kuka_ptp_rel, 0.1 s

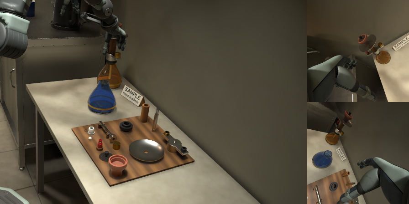R joints 155 -13 -56 122 -53 -10 -14, 441 -348 371, 0 0 -100, 100 0 0, 81, tips 13 -11 103, 20 89 104, 5 90 105, -9 33 55. L joints 139 4 53 81 56 -17 -11, 579 32 403, 0 0 -100, -100 0 0, 81, tips 13 10 103, 18 -89 104, 3 -89 105, -11 -90 102. Torso joints 726. Base. Camera -559 -1128 834, 77 44 -46, 55 -82 15

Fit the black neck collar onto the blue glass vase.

L: PTP_REL {A1 0.02, A2 0.05, A3 0.01, A4 0.06, A5 0.00, A6 0.02, A7 0.01}
SET_base({forward -1.3, left -14.4, turn_left 2.42})
